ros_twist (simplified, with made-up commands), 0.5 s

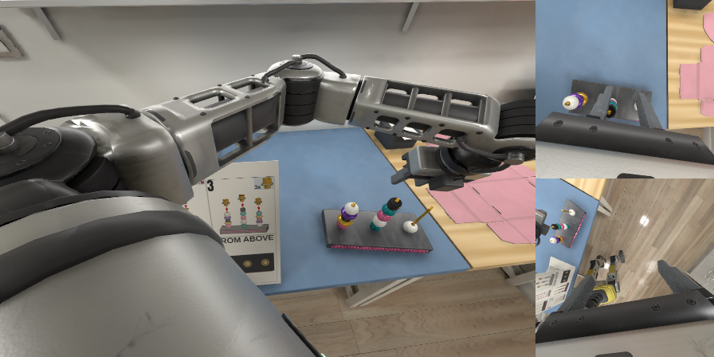R 346 -312 523, 0 0 -100, 0 -100 0, 110. L 530 28 189, 34 26 -90, 61 -79 0, 42. Base. Head 44 48. Camera 97 55 515, 48 47 -74, 70 -72 0

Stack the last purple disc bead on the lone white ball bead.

right_twist: {linear: {x: 0.000, y: 0.000, z: 0.000}, angular: {x: 0.00, y: 0.00, z: 0.00}}
right_gripper: {position: 0.110}
left_twist: {linear: {x: -0.055, y: 0.237, z: -0.030}, angular: {x: 0.01, y: 0.00, z: 0.18}}
left_gripper: {position: 0.052}
cmd_vel: {linear: {x: 0.000, y: 0.000}, angular: {z: 0.000}}
head: {pan: 0.00, tilt: 0.00}
